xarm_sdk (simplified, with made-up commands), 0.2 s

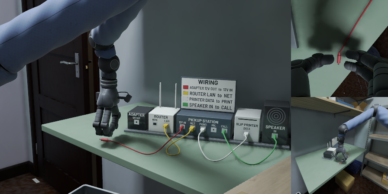R 616 -93 33, -1 2 -100, -83 -56 0, 24, tips 0 -24 158, 15 23 160, -15 22 160. Base. Camera -68 -1240 474, 58 78 -22, 80 -60 0
arm.set_servo_cartesian([615.8, -93.0, 33.0, -179.9, 1.6, -55.9])
arm.set_gripper_position(134)
arm.move_thumb(0.0, -24.1, 158.3)
arm.move_index(15.2, 22.6, 159.7)
arm.move_middle(-15.2, 22.3, 160.0)
base.move(0.0, 0.0, 0.0)

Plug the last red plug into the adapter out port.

arm.set_servo_cartesian([616.4, -93.6, 12.3, -179.8, 3.1, -55.9])
arm.set_gripper_position(124)
arm.move_thumb(0.0, -23.1, 157.4)
arm.move_index(15.2, 21.3, 159.5)
arm.move_middle(-15.2, 21.6, 159.9)
